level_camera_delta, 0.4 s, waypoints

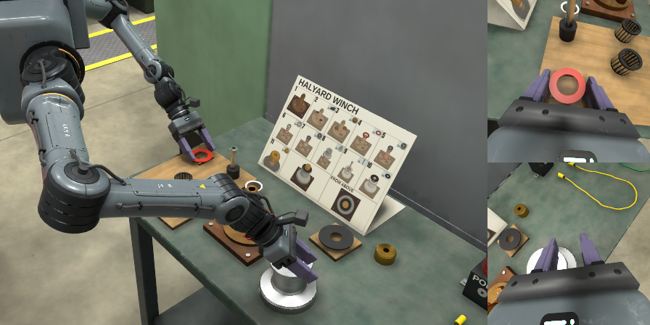R 170 893 834, 70 71 -4, -6 0 -100, 43. L -99 1014 1416, 52 64 -56, -74 0 -68, 69. Base. Camera 1050, 2 60 80, 100 -3 0

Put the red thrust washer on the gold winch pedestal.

R501499501 L500494500500501501490 B500500500
